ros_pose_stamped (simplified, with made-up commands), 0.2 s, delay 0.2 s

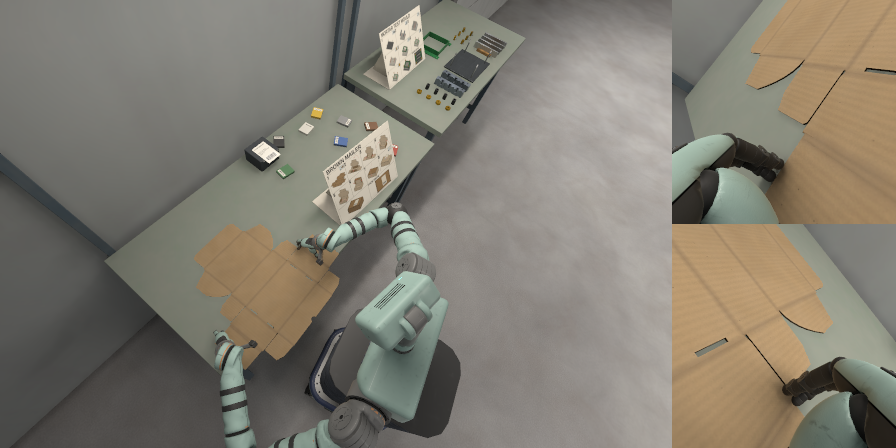R 466 -256 797, -10 0 -99, 99 -6 -10, 81, tips 13 -11 103, 18 87 105, 4 87 105. L 543 195 797, -10 4 -99, -93 35 10, 81, tips 13 11 103, 18 -90 104, 3 -88 105. Base. Camera 245 247 2045, 13 -48 -87, -89 -44 11
right_pose: {position: {x: 0.4664, y: -0.2564, z: 0.7970}, orientation: {x: -0.726, y: -0.686, z: 0.036, w: 0.035}}
right_gripper: {position: 0.0806}
right_thumb: {thumb_x: 0.0127, thumb_y: -0.0106, thumb_z: 0.1032}
right_index: {index_x: 0.0179, index_y: 0.0870, index_z: 0.1049}
right_middle: {middle_x: 0.0036, middle_y: 0.0873, middle_z: 0.1054}
left_pose: {position: {x: 0.5428, y: 0.1949, z: 0.7971}, orientation: {x: 0.569, y: -0.821, z: -0.043, w: 0.029}}
left_gripper: {position: 0.0806}
left_thumb: {thumb_x: 0.0127, thumb_y: 0.0106, thumb_z: 0.1032}
left_index: {index_x: 0.0178, index_y: -0.0895, index_z: 0.1041}
left_middle: {middle_x: 0.0032, middle_y: -0.0881, middle_z: 0.1054}
base: {forward: 0.0000, left: 0.0000, turn_left: 0.000}

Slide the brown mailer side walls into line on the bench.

right_pose: {position: {x: 0.4461, y: -0.2430, z: 0.7948}, orientation: {x: -0.718, y: -0.693, z: 0.041, w: 0.045}}
right_thumb: {thumb_x: 0.0126, thumb_y: -0.0103, thumb_z: 0.1033}
right_index: {index_x: 0.0181, index_y: 0.0904, index_z: 0.1040}
right_middle: {middle_x: 0.0047, middle_y: 0.0871, middle_z: 0.1061}
left_pose: {position: {x: 0.5325, y: 0.2093, z: 0.7938}, orientation: {x: 0.561, y: -0.825, z: -0.051, w: 0.034}}
left_thumb: {thumb_x: 0.0127, thumb_y: 0.0103, thumb_z: 0.1033}
left_index: {index_x: 0.0178, index_y: -0.0890, index_z: 0.1043}
left_middle: {middle_x: 0.0022, middle_y: -0.0859, middle_z: 0.1065}
